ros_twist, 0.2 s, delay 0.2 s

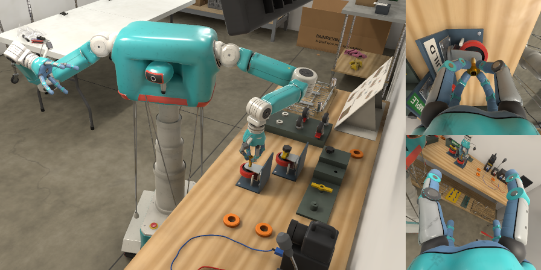R 342 -319 349, 21 92 -33, 91 -31 -29, 126, tips 0 -73 123, 72 0 123, 0 72 123, -72 0 123. L 369 407 116, -1 -3 -100, 43 -90 2, 18, tips 0 15 123, 15 0 122, 0 -17 122, -17 0 123. Base. Camera 1575 377 1012, -82 -11 -56, -15 99 3

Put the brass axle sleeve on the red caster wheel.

right_twist: {linear: {x: 0.000, y: 0.000, z: 0.000}, angular: {x: 0.00, y: 0.00, z: 0.00}}
right_gripper: {position: 0.126}
right_thumb: {thumb_x: 0.000, thumb_y: 0.000, thumb_z: 0.000}
right_index: {index_x: 0.000, index_y: 0.000, index_z: 0.000}
right_middle: {middle_x: 0.000, middle_y: 0.000, middle_z: 0.000}
right_ring: {ring_x: 0.000, ring_y: 0.000, ring_z: 0.000}
left_twist: {linear: {x: 0.003, y: 0.000, z: -0.009}, angular: {x: 0.00, y: 0.00, z: -0.72}}
left_gripper: {position: 0.003}
left_thumb: {thumb_x: 0.000, thumb_y: 0.000, thumb_z: 0.000}
left_index: {index_x: 0.000, index_y: 0.000, index_z: 0.000}
left_middle: {middle_x: 0.000, middle_y: 0.001, middle_z: -0.005}
left_ring: {ring_x: 0.009, ring_y: 0.000, ring_z: -0.010}
cmd_vel: {linear: {x: 0.000, y: 0.000}, angular: {z: 0.00}}
